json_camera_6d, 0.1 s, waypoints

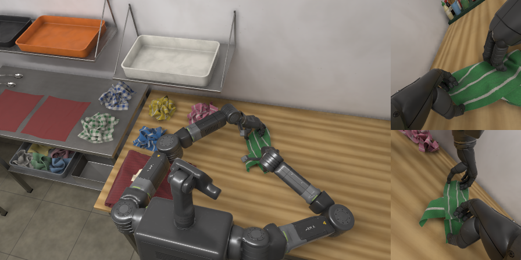R 310 151 1485, 11 60 79, 13 -80 59, 48, tips 15 17 124, 21 79 125, 4 81 125, -13 78 122, -28 79 110. L 279 30 1586, 12 61 78, -95 30 -8, 50, tips 14 -15 124, 21 -79 125, 4 -81 125, -12 -78 122, -28 -80 109. Base. Camera 1293, -10 -62 -78
{"right": {"position": [0.310, 0.151, 1.485], "rotation": [-0.986, -0.037, 0.163, 0.128, -0.796, 0.591], "gripper": 0.048, "thumb": [0.015, 0.017, 0.124], "index": [0.021, 0.079, 0.125], "middle": [0.004, 0.081, 0.125], "ring": [-0.013, 0.078, 0.122], "little": [-0.028, 0.079, 0.110]}, "left": {"position": [0.279, 0.030, 1.586], "rotation": [0.281, 0.732, -0.621, -0.952, 0.296, -0.082], "gripper": 0.050, "thumb": [0.014, -0.015, 0.124], "index": [0.021, -0.079, 0.125], "middle": [0.004, -0.081, 0.125], "ring": [-0.012, -0.078, 0.122], "little": [-0.028, -0.080, 0.109]}, "base": [0.000, 0.000, 0.000]}

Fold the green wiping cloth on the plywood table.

{"right": {"position": [0.312, 0.149, 1.491], "rotation": [-0.986, -0.038, 0.163, 0.128, -0.799, 0.587], "gripper": 0.015, "thumb": [0.016, 0.039, 0.120], "index": [0.021, 0.065, 0.123], "middle": [0.004, 0.071, 0.124], "ring": [-0.013, 0.071, 0.122], "little": [-0.028, 0.073, 0.110]}, "left": {"position": [0.285, 0.031, 1.591], "rotation": [0.284, 0.731, -0.621, -0.950, 0.301, -0.082], "gripper": 0.017, "thumb": [0.016, -0.039, 0.120], "index": [0.021, -0.066, 0.123], "middle": [0.004, -0.072, 0.124], "ring": [-0.012, -0.072, 0.122], "little": [-0.028, -0.074, 0.109]}, "base": [0.000, 0.000, 0.000]}
